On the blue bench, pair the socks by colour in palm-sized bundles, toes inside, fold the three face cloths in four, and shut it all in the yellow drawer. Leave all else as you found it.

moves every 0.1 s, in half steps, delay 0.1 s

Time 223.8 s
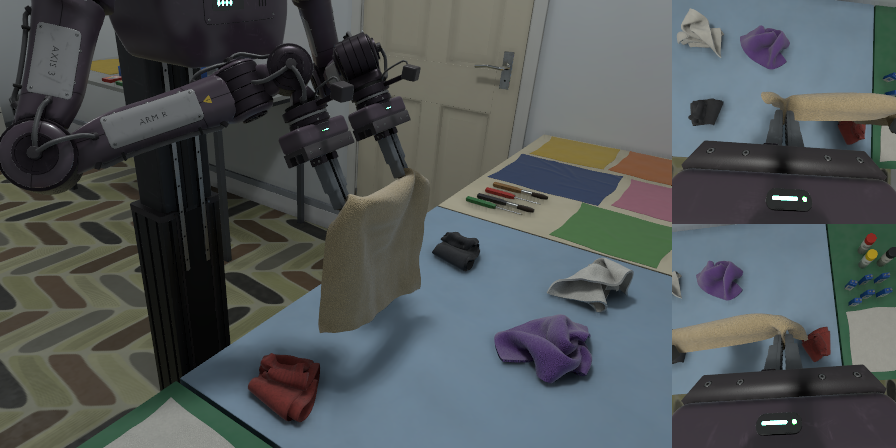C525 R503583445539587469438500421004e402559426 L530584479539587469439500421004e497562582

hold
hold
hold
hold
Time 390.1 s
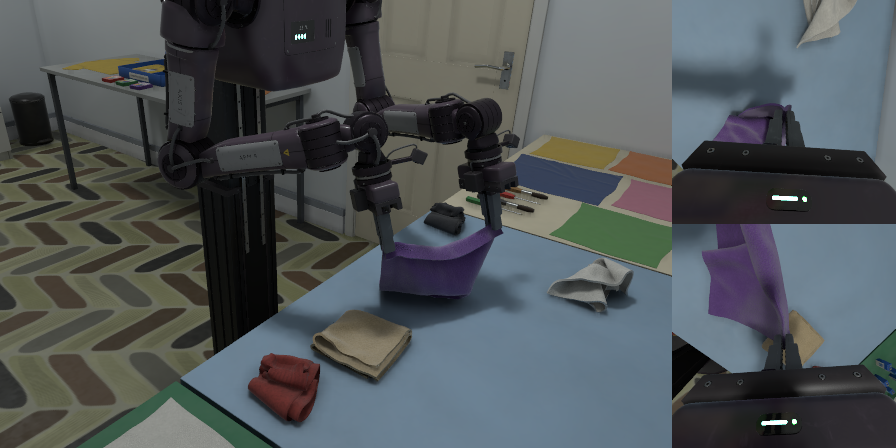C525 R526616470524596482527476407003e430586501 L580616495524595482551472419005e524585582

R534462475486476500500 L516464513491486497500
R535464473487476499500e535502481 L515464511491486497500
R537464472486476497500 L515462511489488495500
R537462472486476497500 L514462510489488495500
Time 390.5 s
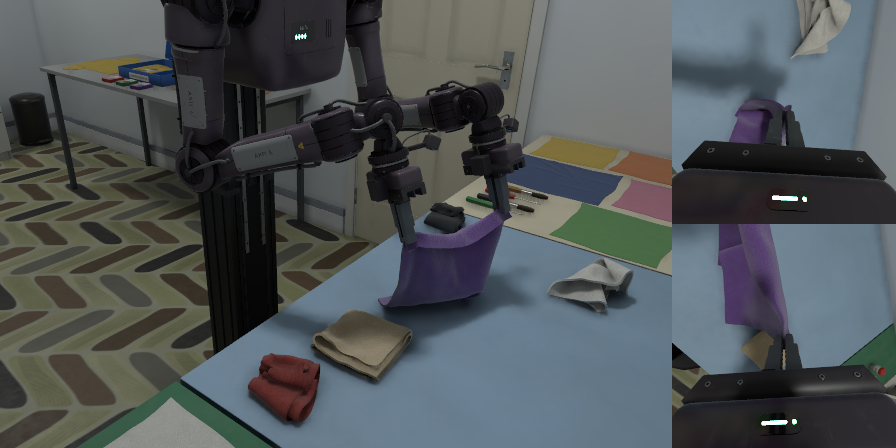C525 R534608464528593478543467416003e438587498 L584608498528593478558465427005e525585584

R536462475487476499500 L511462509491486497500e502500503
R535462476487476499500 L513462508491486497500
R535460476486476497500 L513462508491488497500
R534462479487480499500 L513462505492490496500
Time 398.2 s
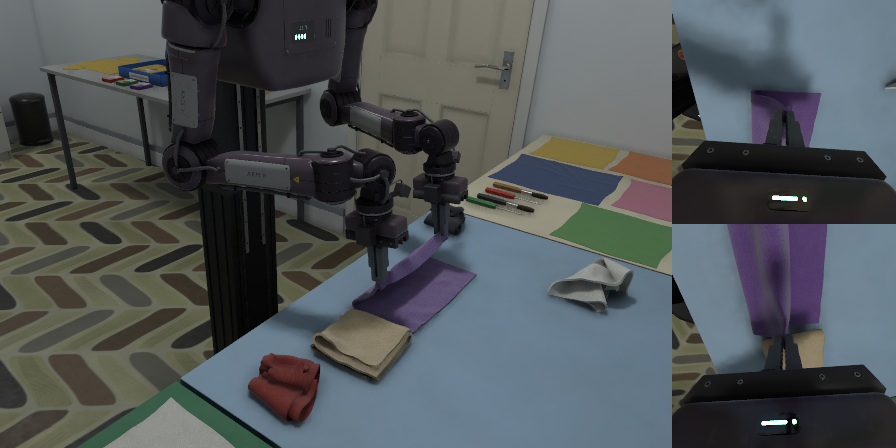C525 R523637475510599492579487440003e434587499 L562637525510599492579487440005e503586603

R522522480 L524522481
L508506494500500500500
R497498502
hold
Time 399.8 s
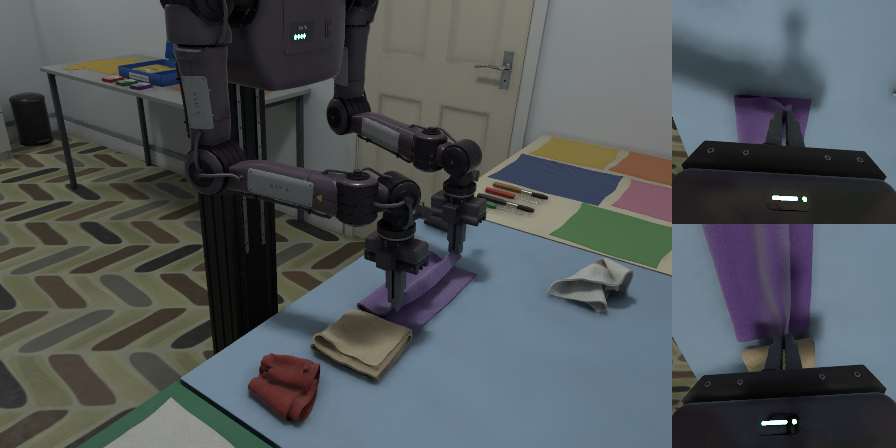C525 R530646470504600497579495439003e445587494 L569646520504600497579495439005e509587590

R507534493503500505511 L505534494503500505510
R499514498 L500512500
hold
L497498502
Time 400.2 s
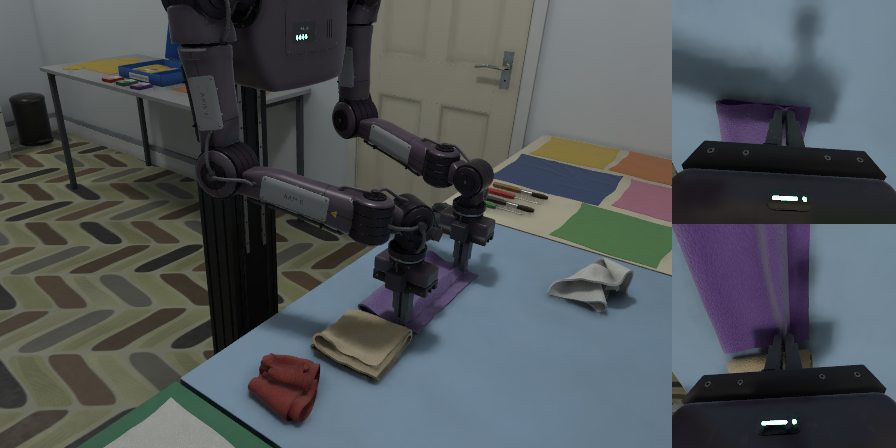C525 R533653468500600500579500439003e449586490 L571654517500600500579500439005e511587585

L498500501
hold
R501498502500500500517 L500498500500500500517
R501496502 L500498500
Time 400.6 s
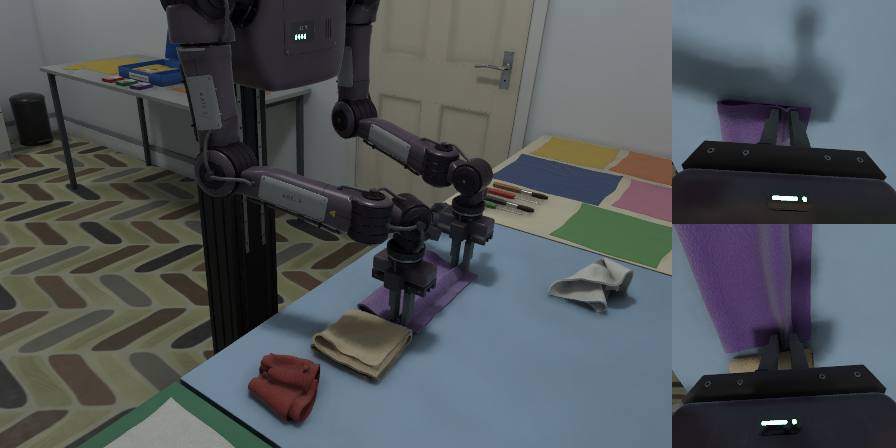C525 R532653468500600500579500439014e449586490 L571653518500600500579500439015e511587585

R500488500500502500505 L500488500500502500505
R500472500500506500500 L498470501500506500500
R498460501500508500500 L499458503500510500500
R497454502500510500500 L499454503500510500500
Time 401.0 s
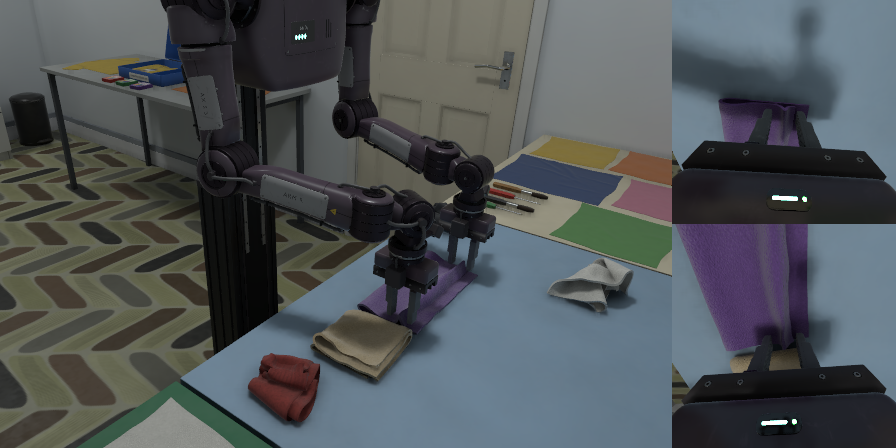C525 R533650468500600500578500438034e450586492 L571650517500600500578500438034e512587585

R497458499499514498503 L498460501500514500503
R498468497499520496500 L497474499500522500500
R494478495499526496500 L497484499500528500500
R489482488498528494500 L496486501500530500500
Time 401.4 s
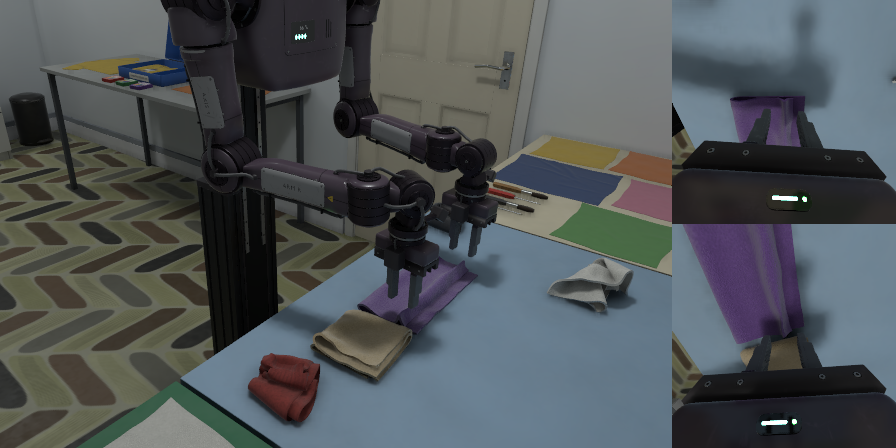C525 R532642468502600499571498429037e451586498 L571642518500600500570500428037e512587586

R488484482498526494503 L494486502500530500503
R486486480497526495500 L494488502500530500500
R485486479497526495500 L494490502500530500500
R483486475498526494500 L493490500500530500500
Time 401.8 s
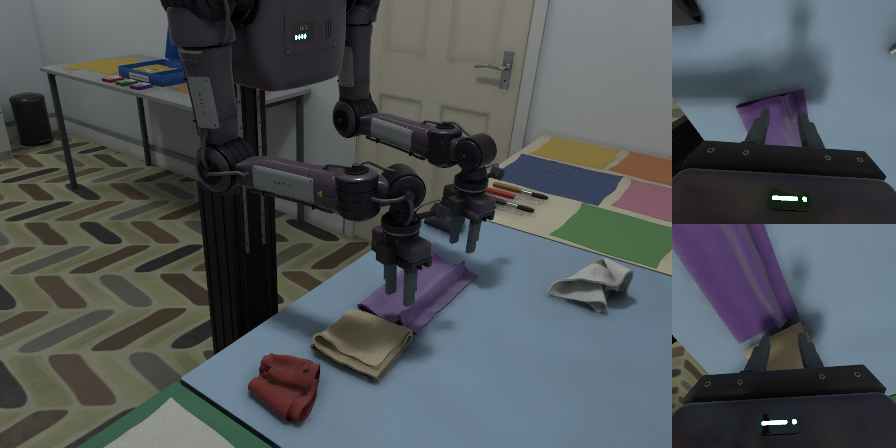C525 R530638464505600497554495416040e447587499 L571640518500600500551500414040e512587587

R484488472498528494503 L493492500500532500500
R484488472498526494500 L494494502500532500500
R482488474498526494500 L492494503500530500504
R483488475497526495500 L491496501500530500500
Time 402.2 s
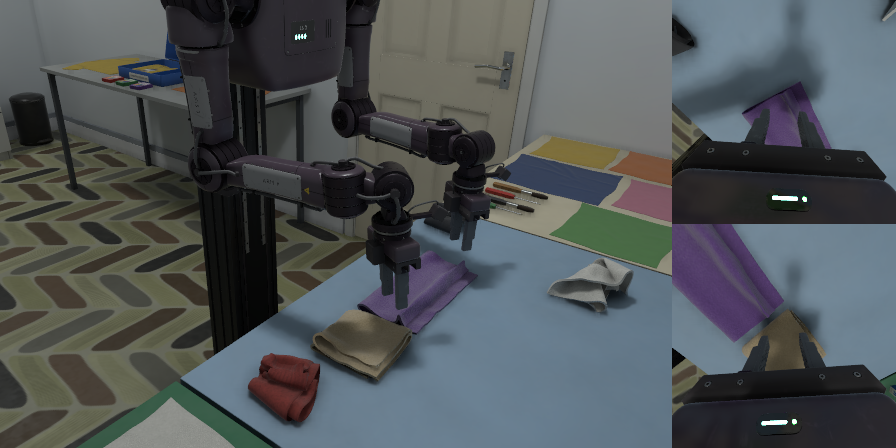C525 R527636458509599494535492407043e444587500 L570638518500600500529500404040e511587587

R484490477498528494500 L491498501500530500500
R485490479500528493500 L494498502500532500500
R485488479501528494500 L494500502500534500500e493500490
R486488476501530494500 L492500503500532500500
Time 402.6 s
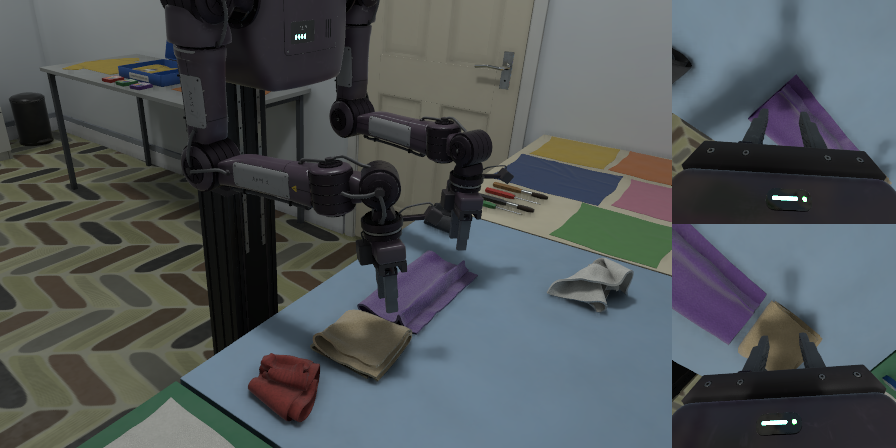C525 R524634452512599491514490402043e440587500 L568638518500600500505500400044e510587587

R487490477502530492500 L492500503500532500500
R485490479502528492500 L491502501500534500500
R485490479503528493500 L491504501500534500500
R486490476501530494500 L492504503500534500500
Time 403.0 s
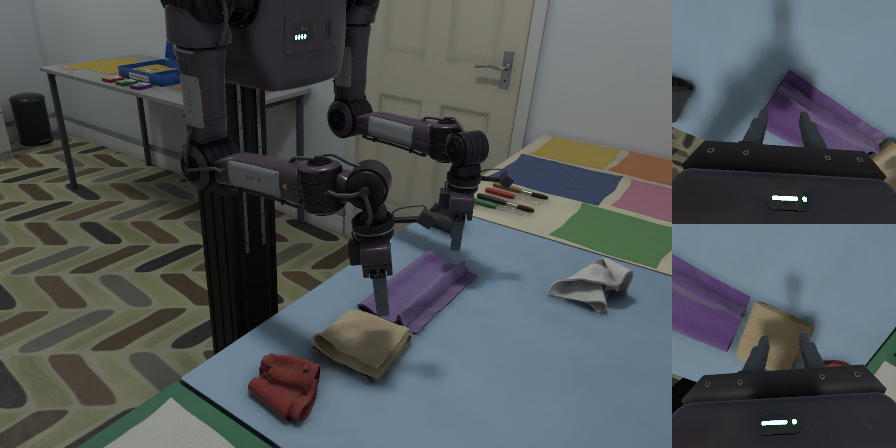C525 R521631447515598490491491401043e439587502 L567638518500600500479500402044e509587586

R486490476500530493500 L492504503498532501500
R485490474502530492500 L492506503498532501500
R486490476503528493500 L489506502500534500500
R484492477501528494500 L489508502500534500500
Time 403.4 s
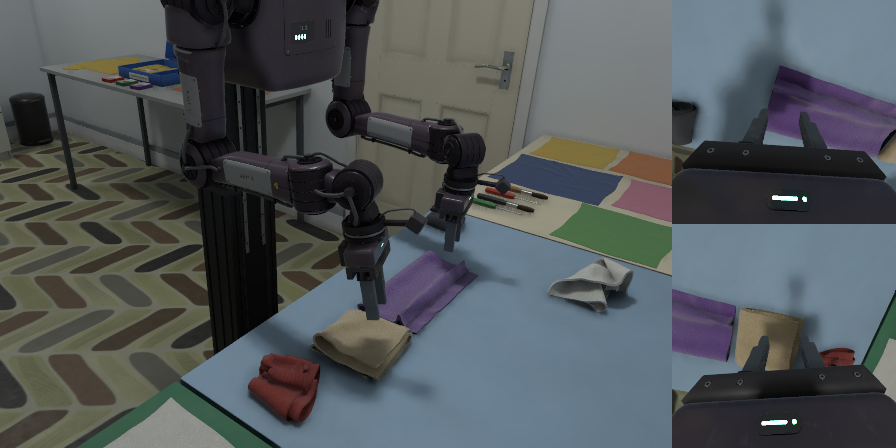C525 R518629441518598487468494406043e439587504 L565639518500600500454500411044e508587586

R488494482501522494500 L492508503500526500500
R494496492501510497500
hold
R498500501
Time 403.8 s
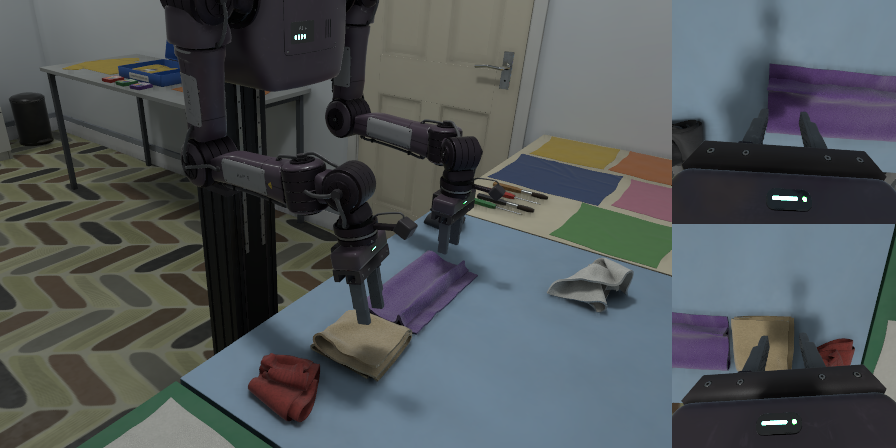C525 R516628437519597486453496412043e439587505 L564641518500600500439500421044e507587587

hold
hold
hold
R498498504 L497496502
hold
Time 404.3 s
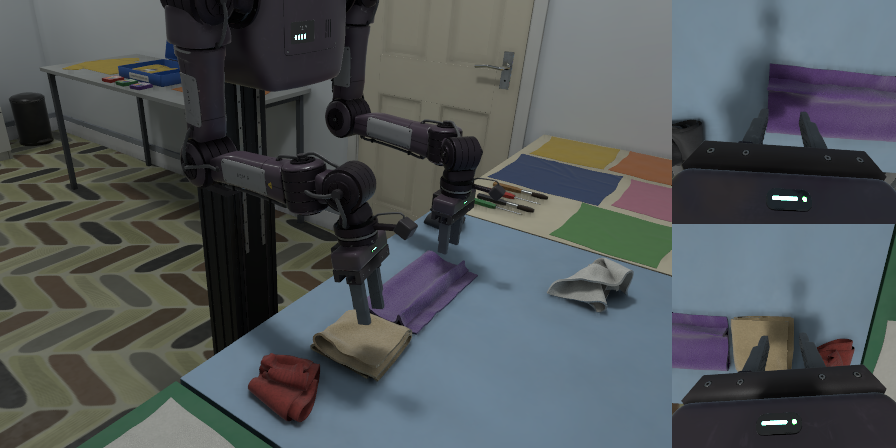C525 R516628437519597486454496412043e439587504 L564641518500600500439500421044e507587587

R498498504 L497498502
hold
hold
R507502514499488503500 L500498500499486498497
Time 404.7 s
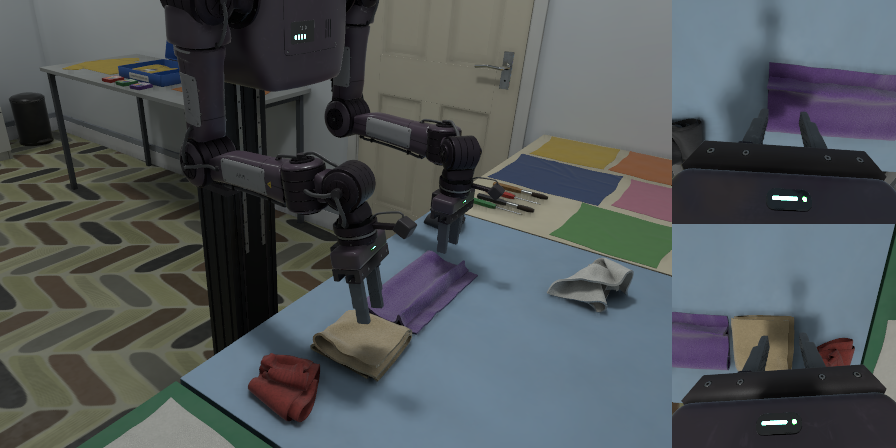C525 R515628437519597485454496412043e438587505 L563641518500600500439500421044e507587587

R515506526499476506497 L502496499500472500496
R516506528497472507500 L503496498500468500500
R516508528498472508500 L502498496500468500497
R516508528500472507500 L501498497500468500500
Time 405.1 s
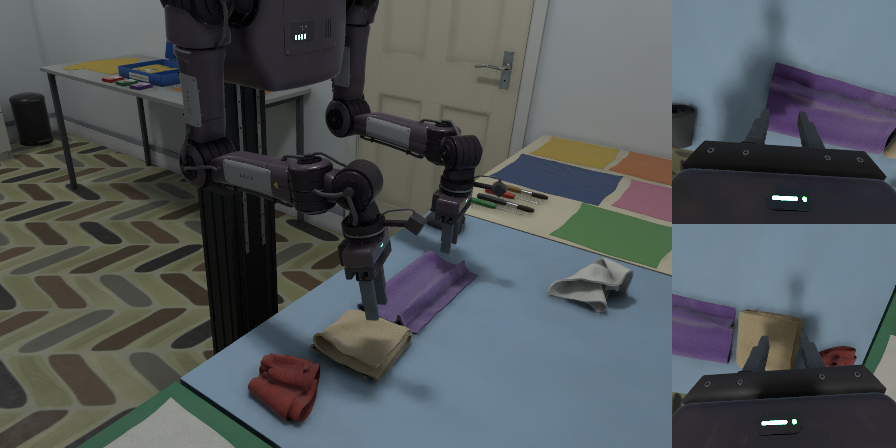C525 R519630442517598487470493405040e438587503 L564640518500600500456500410038e507587587

R516508528499472506496 L501498497500468500500
R515508529499470506500 L501498497500468500500
R514508527500472507500 L502498499500468500496
R516508528500472507500 L503498498499468498500
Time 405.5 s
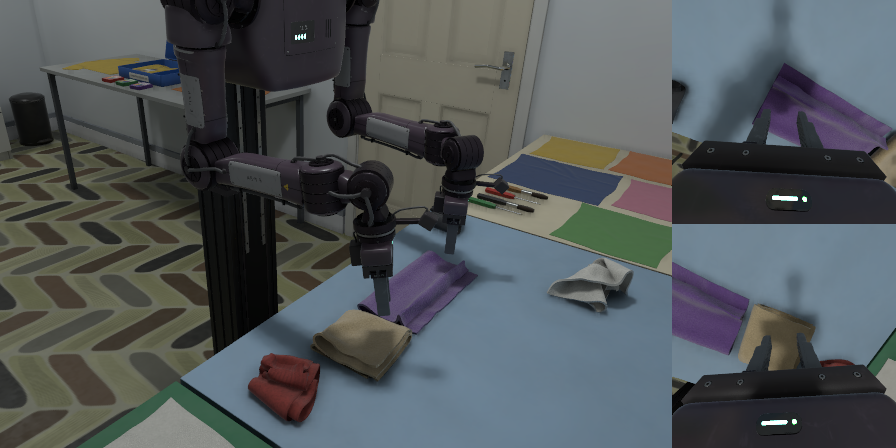C525 R522632448515598491492492401036e440587502 L564640517499600500480500402034e508587587

R515508526500472507496 L502498496499468498500
R515508526499472506500 L501498497500470500500
R514508527499472506500 L502498499500470500496
R513508525497472507500 L503498498500468500500
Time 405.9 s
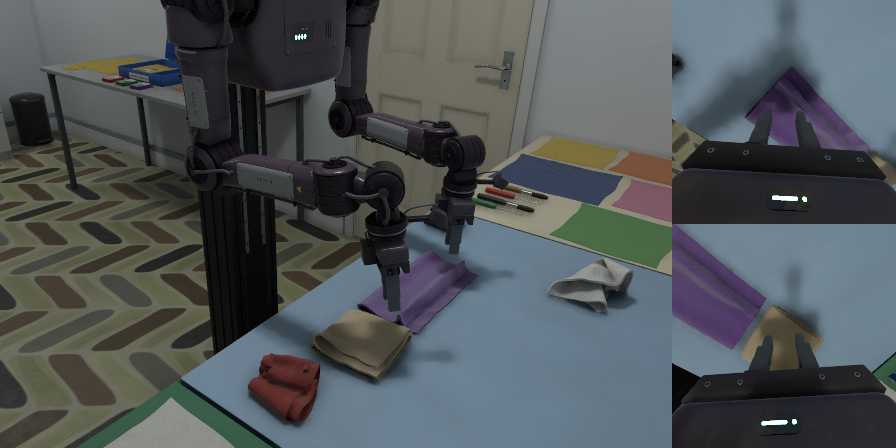C525 R526634454511599493514491401032e442587500 L565640516500600500504500400030e509587587

R514508524497472507496 L502500496500468500500
R513510525502472506500 L502500496500470500500
R514508527503474505500 L502498496500470500497
R516506530502474503500 L502500496500470500500
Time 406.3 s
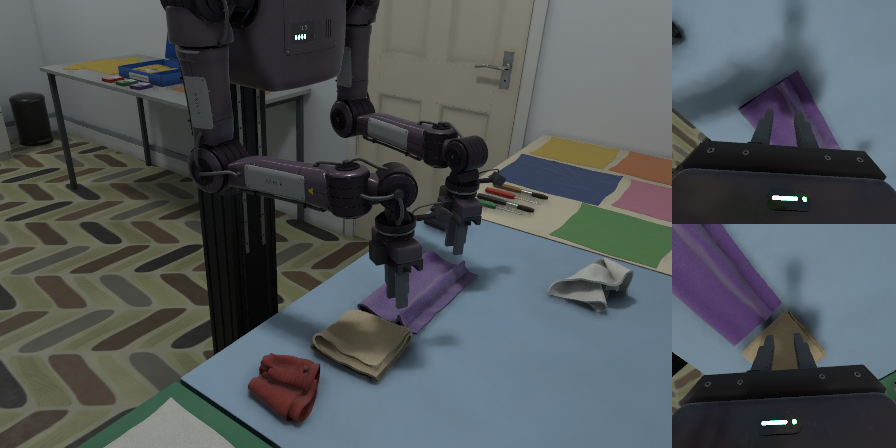C525 R529637459507600495535492407028e445587498 L566640515500600500528500404027e510587587

R516506530501474504497 L502502496500470500500
R516506530501474504500 L502500496500470500500
R516506530502474503500 L504502495499470498496
R514508527502474503500 L505504497499472498500
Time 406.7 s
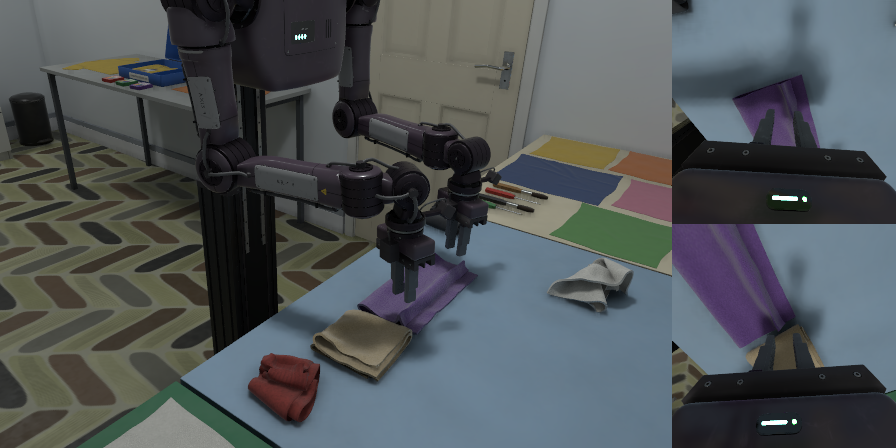C525 R533638466505600497554495416025e448587498 L567640514500600500550500413023e512587586

R513508525501474504496 L503504498500472500500
R510510522501474504500 L502504496500470500500
R508512519502474503500 L502506496500470500496
R505514514502474503500 L501506497500470500500
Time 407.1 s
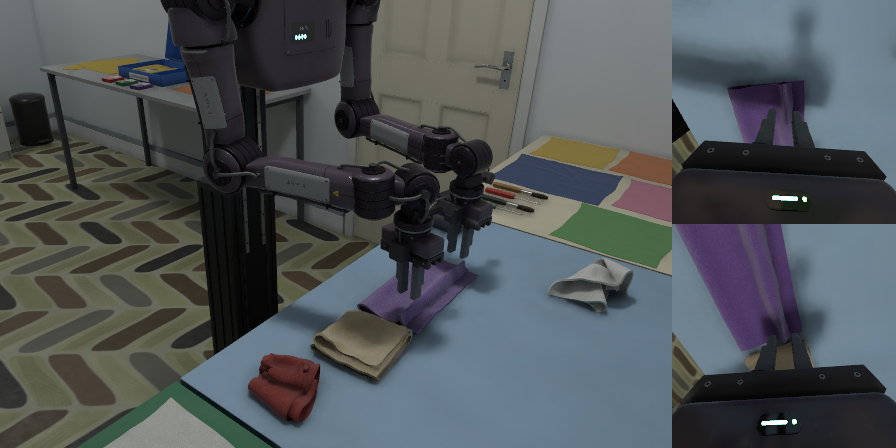C525 R536641471502600499570498429021e451586497 L568642513500600500568500427019e513587585

R504518509502476503500 L499510498500472500500
R501532504501486502500 L498526501500484500500
R498540501500496500497 L498538501
R497526499500500500497 L498528501
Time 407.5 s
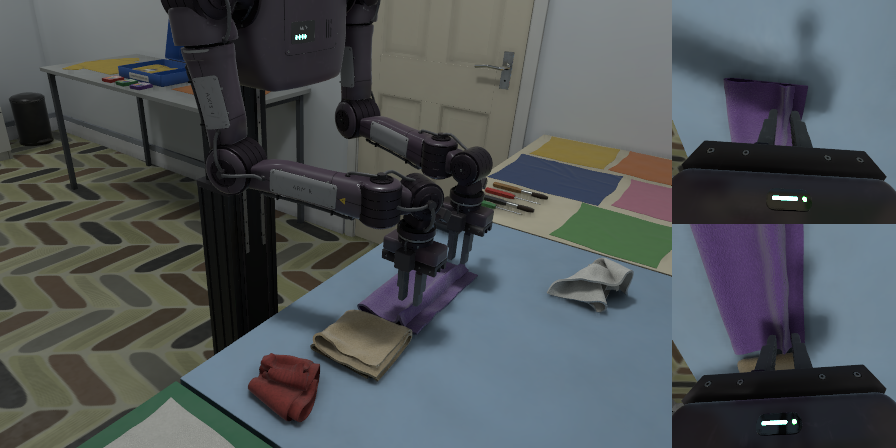C525 R537647472500600500579500439021e453586495 L568647512499600500579500439019e513587584

R498508501500500500497
R499500503
hold
hold
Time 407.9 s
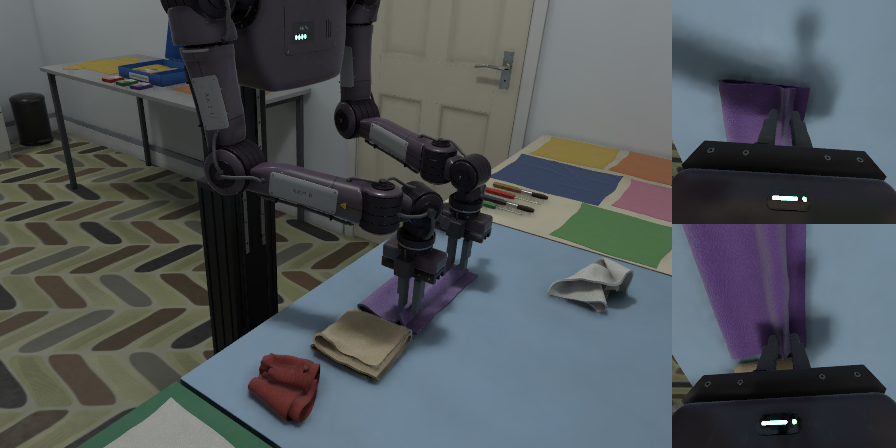C525 R537649472500600500579500439018e453586493 L568649512500600500579500439019e513587583

hold
R495514503e503496483 L497514502
R493530505e499496477 L493530505
R494532502e498498479 L495532503
R498526501500500500506 L498524501499500498505
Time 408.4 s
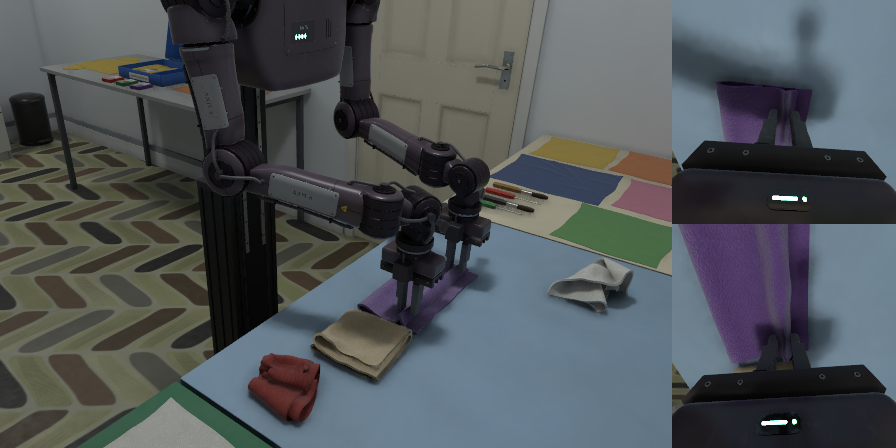C525 R536653473500600500579500439018e453585490 L568652513499600500579500439019e512587583

R500514500 L500512500
R502506499500500500511 L502506499500500500510
R503506498 L503506498
R504504495500500500515 L503504498501500502505
